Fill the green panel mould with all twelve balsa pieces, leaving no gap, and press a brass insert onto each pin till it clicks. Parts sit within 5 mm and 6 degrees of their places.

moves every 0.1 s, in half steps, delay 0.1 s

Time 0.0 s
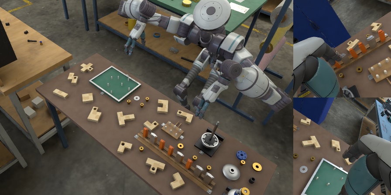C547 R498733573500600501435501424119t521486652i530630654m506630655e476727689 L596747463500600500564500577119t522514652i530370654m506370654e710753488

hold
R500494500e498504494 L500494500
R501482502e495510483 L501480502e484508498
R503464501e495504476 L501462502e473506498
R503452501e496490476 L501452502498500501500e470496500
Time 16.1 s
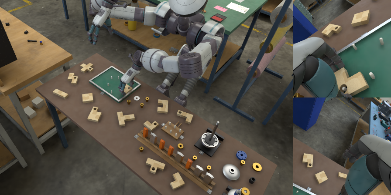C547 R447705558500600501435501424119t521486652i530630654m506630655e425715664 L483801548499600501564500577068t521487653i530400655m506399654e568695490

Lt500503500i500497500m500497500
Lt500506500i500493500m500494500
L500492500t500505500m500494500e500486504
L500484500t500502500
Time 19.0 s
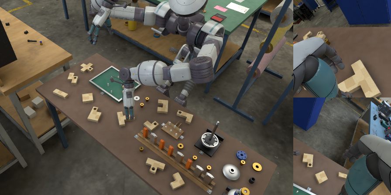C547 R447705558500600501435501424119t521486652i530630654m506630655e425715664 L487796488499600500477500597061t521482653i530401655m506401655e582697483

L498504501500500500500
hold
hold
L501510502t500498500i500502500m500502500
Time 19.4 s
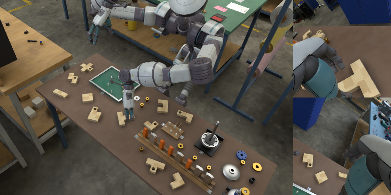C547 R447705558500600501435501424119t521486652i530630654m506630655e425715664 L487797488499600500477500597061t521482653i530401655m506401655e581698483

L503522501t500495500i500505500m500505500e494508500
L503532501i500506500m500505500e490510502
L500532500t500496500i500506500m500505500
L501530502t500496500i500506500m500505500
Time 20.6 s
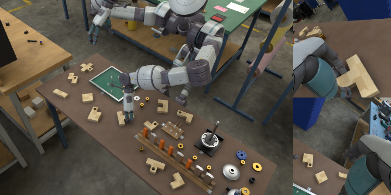C547 R447705558500600501435501424119t521486652i530630654m506630655e425715664 L487805489499600500477500597031t521471654i530420656m506419655e579701483

Lt500493499i500506499m500501500
Lt501484497i500512498m500502499
L500496500t502476494i500516496m500505497
L500484500t503474493i500517495m500507497
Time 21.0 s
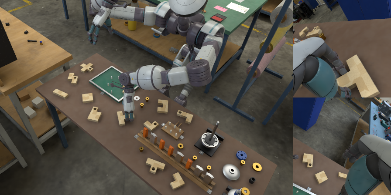C547 R447705558500600501435501424119t521486652i530630654m506630655e425715664 L487805489499600500477500597029t521470654i530421655m506420655e579701483

L500466504500502500500i499518494
L496446510500508500500e509464505
L491436530500520500500
L481434553500536500500
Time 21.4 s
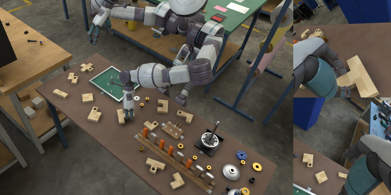C547 R447705558500600501435501424119t521486652i530630654m506630655e425716663 L487797490499600500481500598028t521469653i530421655m506420654e581695483

L476444573500550500500
L469456582500560500500e502464510
L469470588502564499500e500466511
L466476590502564499500
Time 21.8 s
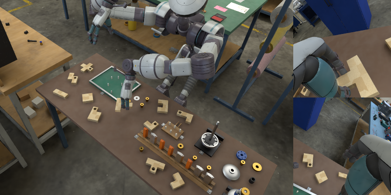C547 R447704558500600501435501424119t521486652i530630654m506630655e425715664 L482786504500600499516501599028t521469653i530421655m506420654e582688485

L468484591502564499500
L467486589501564502500e497494503
L467490589503564501500e495492504
L467492589503564501500e492494506
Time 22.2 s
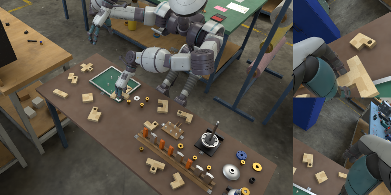C547 R447705558500600501435501424119t521486652i530630654m506630655e425715664 L475783522500600499557501582028t521469653i530421655m506420654e580685487

L467496589503564501500e489502505
L468498591503564501500e486508503
L468500591503564501500e483508505
L466502590503564501500e477508507
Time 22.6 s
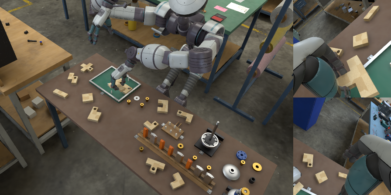C547 R447705558500600501435501424119t521486652i530630654m506630655e425715664 L469782541501600499587500550028t521469653i530421655m506420654e577685488

L466506590503564501500e470506512
L466508590503564501500
L467510589503564501500
L466510590504564500500e456512520
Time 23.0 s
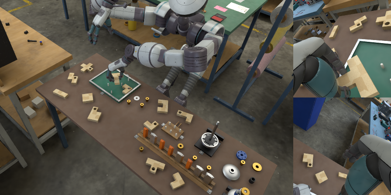C547 R447705558500600501435501424119t521486652i530630654m506630655e425715664 L462783559500600499600500508028t521469653i530421655m506420654e569687492

L466516590504564500500e449508528
L466520590502564499500
L468524585503560501500
L469524578503554501500
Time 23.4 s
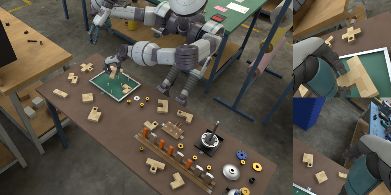C547 R447705558500600501435501424119t521486652i530630654m506630655e425715663 L456786577501600498593499464028t521469653i530421655m506420654e558689498

L474528563503546501500e453554517
L480532551502536499500e460552514
L487532536502526499500e470548510
L493526520502514499500
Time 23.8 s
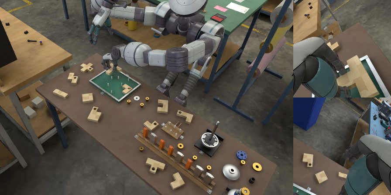C547 R447705558500600501435501424119t521486652i530630654m506630655e425715663 L451792589501600499579499438028t521469653i530421655m506420654e549699501

L499518507503506501500
hold
L500502500
hold
